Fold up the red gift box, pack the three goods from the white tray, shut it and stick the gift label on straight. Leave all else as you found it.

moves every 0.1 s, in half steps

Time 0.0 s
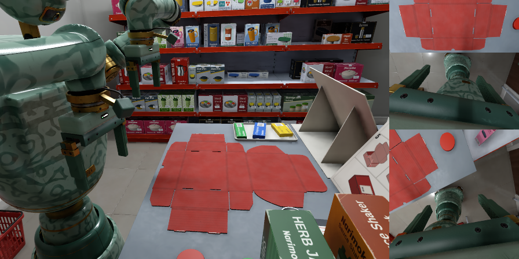C524 R449570347500600500468500405110e409518286 L459550419500600500468500405110e471495490

hold
B499501505
B495503519
R499498502 B491506537
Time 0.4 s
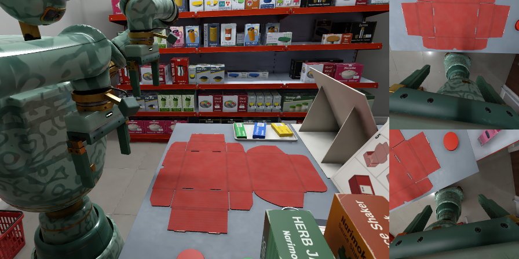C524 R450570351500600500472500404110e411518288 L458550423500600500472500404110e469495493

L497498505 B487508552
B485509560
B484509562
B485509557
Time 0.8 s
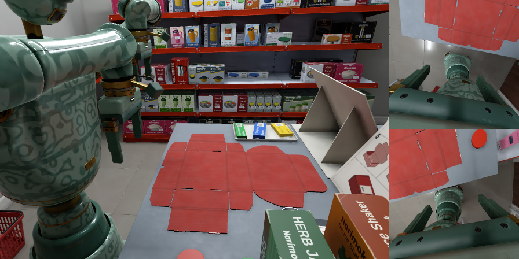C524 R455570372500600500489500401110e427518302 L450550444500600500489500401110e450495513

B489507545
B493504528
hold
hold
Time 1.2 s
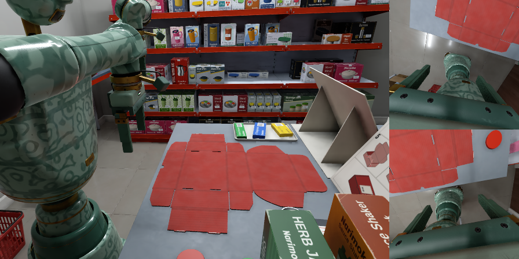C524 R456570380500600500496500400110e435518310 L446550452500600500496500400110e438495523

hold
L499500502
hold
hold
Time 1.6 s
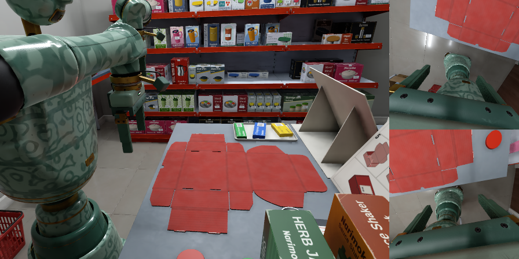C524 R456570380500600500496500400110e435518310 L446550452500600500496500400110e438495523

R498500499
hold
hold
hold
R498490499e498490501 L498490499e492484500
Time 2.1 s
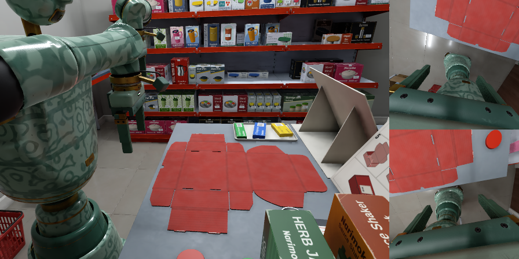C524 R456570380500600500496500400110e435518310 L446550452500600500496500400110e438495523

R498474499e491470502 L496474499e480458499
R496456501501500498500e487452503 L494458500e472440497
R496448501e486446505 L496448501501500498500e472436497
R498448499e486448505 L500448500e474440495
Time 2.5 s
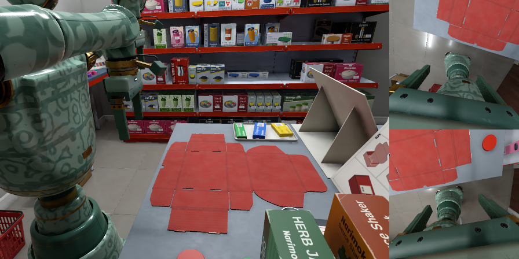C524 R455560380501600500496500400110e432509311 L446541452500600500496500400110e433484522

R502456501e488454505 L502456501e481446495
R502468501e493460504 L502468501e488454497
R502486501499500502500e495474503 L502484499499500502500e495470497
hold
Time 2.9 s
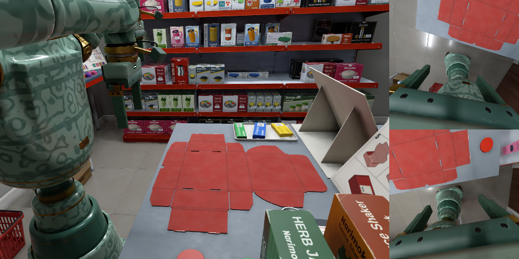C524 R456555380500600500496500400110e430501311 L446535452499600500496500400110e430474521

hold
hold
R498496499
R497500503501500498460 L500502500501500498490
